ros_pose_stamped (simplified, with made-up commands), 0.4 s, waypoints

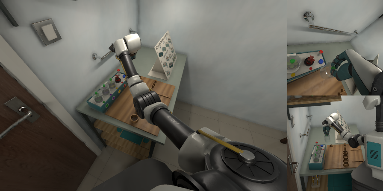R 710 -266 207, 5 -1 -100, 98 -21 5, 6, tips 15 35 124, 23 57 126, 6 56 125, -10 42 56, -22 42 51. Base. Head -28 45. Camera 90 -41 623, 58 -33 -74, -47 -88 2
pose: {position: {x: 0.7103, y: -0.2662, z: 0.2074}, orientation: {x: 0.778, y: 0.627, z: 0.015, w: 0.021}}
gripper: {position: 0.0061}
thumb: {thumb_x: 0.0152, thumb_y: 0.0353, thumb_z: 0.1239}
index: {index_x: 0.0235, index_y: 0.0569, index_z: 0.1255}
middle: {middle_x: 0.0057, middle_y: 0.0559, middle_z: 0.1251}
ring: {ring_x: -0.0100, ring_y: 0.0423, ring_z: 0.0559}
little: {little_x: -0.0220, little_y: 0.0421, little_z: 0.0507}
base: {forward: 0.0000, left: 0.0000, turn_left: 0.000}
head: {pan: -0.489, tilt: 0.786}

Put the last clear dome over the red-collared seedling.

pose: {position: {x: 0.7528, y: -0.1926, z: 0.2095}, orientation: {x: 0.778, y: 0.627, z: 0.016, w: 0.022}}
gripper: {position: 0.0000}
thumb: {thumb_x: 0.0142, thumb_y: 0.0453, thumb_z: 0.1209}
index: {index_x: 0.0229, index_y: 0.0528, index_z: 0.1239}
middle: {middle_x: 0.0057, middle_y: 0.0509, middle_z: 0.1231}
ring: {ring_x: -0.0100, ring_y: 0.0433, ring_z: 0.0559}
little: {little_x: -0.0216, little_y: 0.0421, little_z: 0.0506}
